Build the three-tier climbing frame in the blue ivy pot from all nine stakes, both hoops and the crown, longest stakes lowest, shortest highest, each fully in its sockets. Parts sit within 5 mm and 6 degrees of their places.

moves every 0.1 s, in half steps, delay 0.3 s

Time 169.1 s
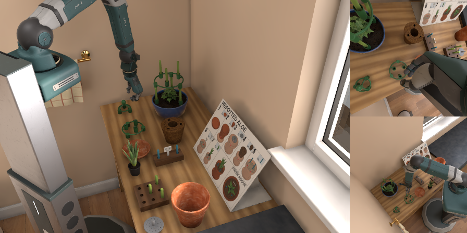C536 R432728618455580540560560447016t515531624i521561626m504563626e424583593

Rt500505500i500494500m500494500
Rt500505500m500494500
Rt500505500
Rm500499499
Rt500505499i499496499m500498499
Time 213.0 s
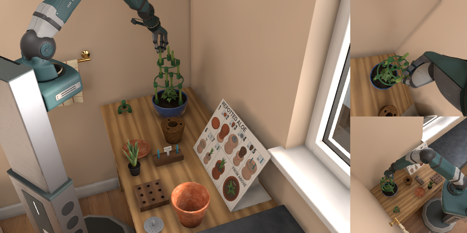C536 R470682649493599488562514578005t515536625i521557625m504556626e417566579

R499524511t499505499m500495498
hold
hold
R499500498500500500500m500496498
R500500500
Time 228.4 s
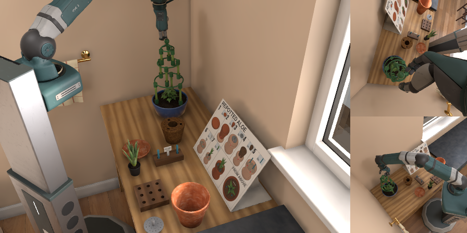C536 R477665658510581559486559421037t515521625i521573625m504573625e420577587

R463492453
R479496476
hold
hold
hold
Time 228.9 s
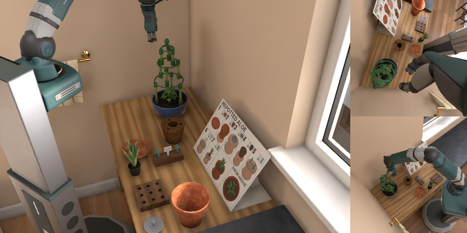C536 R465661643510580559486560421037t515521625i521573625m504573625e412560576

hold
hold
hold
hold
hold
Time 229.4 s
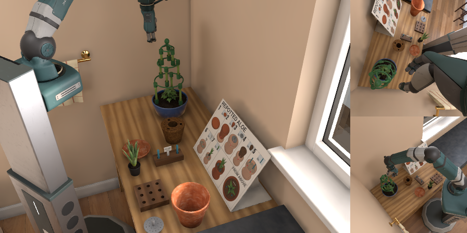C536 R465661643510581558486559421037t515521625i521573625m504573625e411559576

hold
hold
hold
hold
hold
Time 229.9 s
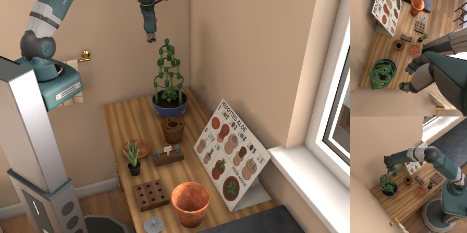C536 R465661643510581558486559421037t515521625i521573625m504573625e411559576

done
